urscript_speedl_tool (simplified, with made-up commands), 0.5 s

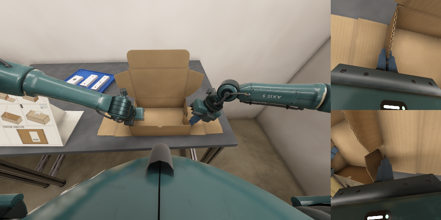R 114 450 310, -45 89 -1, 89 45 3, 0. L -143 466 349, -1 88 47, 100 1 0, 3. Base. Head -2 50. Camera 484, 0 76 65, 100 0 0

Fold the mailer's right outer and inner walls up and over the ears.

right: speedl(in_tool([0.005, 0.167, -0.116, -0.46, -0.02, 0.00]), a=5)
right: rq_move(255)
left: speedl(in_tool([0.000, 0.000, 0.000, 0.00, 0.00, 0.00]), a=5)
left: rq_move(254)
set_base([0.000, 0.000, 0.000])
set_head([0.00, 0.00])
